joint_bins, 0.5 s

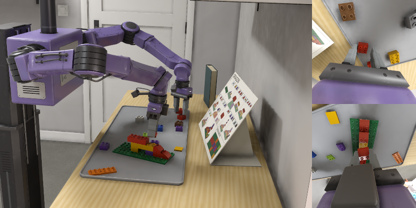R joints 105 28 64 96 -48 -86 88, 482 -88 107, -10 0 -99, -3 -100 0, 31. L joints 104 52 51 84 82 76 -116, 550 349 50, 0 0 -100, -85 52 0, 42. Torso joints 702. Base. Camera 688 -1427 655, -14 94 -31, 99 15 3

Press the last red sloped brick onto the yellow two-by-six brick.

129 128 124 129 126 137 160 56 128 128 128 128 128 128 128 113 129 128 128 128
